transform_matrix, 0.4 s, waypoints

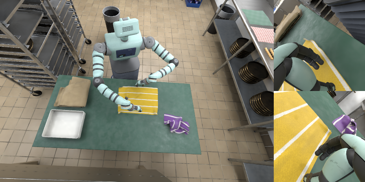R 636 -27 49, -1 0 -100, 32 95 -1, 41, tips 13 13 105, 18 66 105, 3 66 105. L 397 77 50, 0 0 -100, 30 95 0, 41, tips 13 -12 105, 18 -66 105, 3 -66 105. Base. Camera 930 -180 1147, -40 17 -90, 27 96 7
right matrix: -0.949 0.316 -0.008 0.636 0.316 0.949 -0.003 -0.027 0.007 -0.005 -1.000 0.049; gripper: 0.041; thumb: 0.013 0.013 0.105; index: 0.018 0.066 0.105; middle: 0.003 0.066 0.105
left matrix: -0.953 0.304 -0.002 0.397 0.304 0.953 0.001 0.077 0.002 0.000 -1.000 0.050; gripper: 0.041; thumb: 0.013 -0.012 0.105; index: 0.018 -0.066 0.105; middle: 0.003 -0.066 0.105
base: 0.000 0.000 0.000

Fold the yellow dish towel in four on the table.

right matrix: -0.947 0.320 0.000 0.641 0.320 0.947 0.001 -0.018 0.000 0.001 -1.000 0.014; thumb: 0.013 0.012 0.104; index: 0.017 0.067 0.105; middle: 0.004 0.065 0.105
left matrix: -0.950 0.313 -0.003 0.392 0.313 0.950 0.000 0.066 0.003 -0.001 -1.000 0.016; thumb: 0.013 -0.012 0.104
